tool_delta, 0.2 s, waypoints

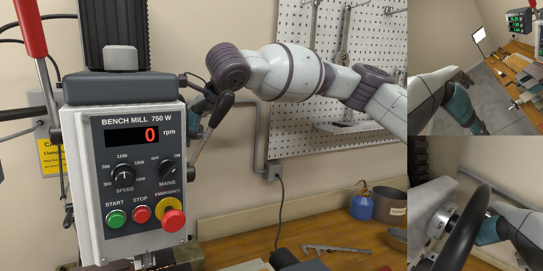R -31 225 654, -10 99 -6, -34 2 94, 0, tips 48 78 128, 30 52 78, 8 50 80. L 134 40 -9, 0 100 0, 94 0 35, 119, tips 21 13 152, 30 -130 154, 6 -130 154. Camera 599, 0 27 96, 100 0 0

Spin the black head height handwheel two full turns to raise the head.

R498468530496501499500t499502499i500500501m500499500 L496500500500500500500
